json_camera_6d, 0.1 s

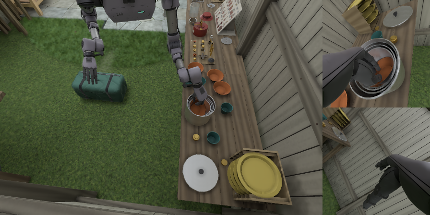R -434 -182 1014, -9 89 44, 39 44 -81, 96, tips 15 -12 123, 26 105 124, 5 106 125, -16 106 122, -40 102 103. L 238 -39 1083, -9 40 91, -63 -73 26, 10, tips 16 -35 123, 22 -60 125, 5 -59 125, -12 -43 57, -28 -40 51. Base. Camera 1867, -2 -51 -86
{"right": {"position": [-0.434, -0.182, 1.014], "rotation": [0.918, -0.093, 0.386, 0.386, 0.440, -0.811], "gripper": 0.096, "thumb": [0.015, -0.012, 0.123], "index": [0.026, 0.105, 0.124], "middle": [0.005, 0.106, 0.125], "ring": [-0.016, 0.106, 0.122], "little": [-0.040, 0.102, 0.103]}, "left": {"position": [0.238, -0.039, 1.083], "rotation": [-0.775, 0.547, -0.316, -0.625, -0.735, 0.262], "gripper": 0.010, "thumb": [0.016, -0.035, 0.123], "index": [0.022, -0.060, 0.125], "middle": [0.005, -0.059, 0.125], "ring": [-0.012, -0.043, 0.057], "little": [-0.028, -0.040, 0.051]}, "base": [0.000, 0.000, 0.000]}

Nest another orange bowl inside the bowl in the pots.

{"right": {"position": [-0.434, -0.182, 1.014], "rotation": [0.918, -0.093, 0.386, 0.386, 0.439, -0.811], "gripper": 0.096, "thumb": [0.015, -0.012, 0.123], "index": [0.026, 0.105, 0.124], "middle": [0.005, 0.106, 0.125], "ring": [-0.016, 0.106, 0.122], "little": [-0.040, 0.102, 0.103]}, "left": {"position": [0.243, -0.048, 1.058], "rotation": [-0.776, 0.547, -0.314, -0.625, -0.736, 0.261], "gripper": 0.026, "thumb": [0.016, -0.026, 0.124], "index": [0.023, -0.068, 0.125], "middle": [0.005, -0.067, 0.125], "ring": [-0.012, -0.042, 0.061], "little": [-0.028, -0.039, 0.055]}, "base": [0.000, 0.000, 0.000]}
